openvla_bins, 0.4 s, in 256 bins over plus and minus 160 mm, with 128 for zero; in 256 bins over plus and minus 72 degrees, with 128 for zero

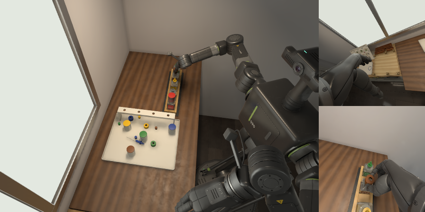R 117 -254 1472, -31 47 83, 41 -72 56, 14, tips 16 27 124, 16 67 125, 6 45 62, -10 43 56, -22 42 51. L 105 254 555, 0 62 79, 96 -22 17, 96, tips 15 12 123, 21 -106 124, 4 -106 125, -13 -107 122, -28 -104 102. Base. Camera 1154, 0 -61 -79

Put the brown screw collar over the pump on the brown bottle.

128 133 134 128 128 128 0 128 128 128 128 128 128 128 128 128 128 128 128 128 128 128 128 128 128 128 128 128 255 128 128 128 128 128 128 128 128 128 128 128 128 128 128 128 128 128 128
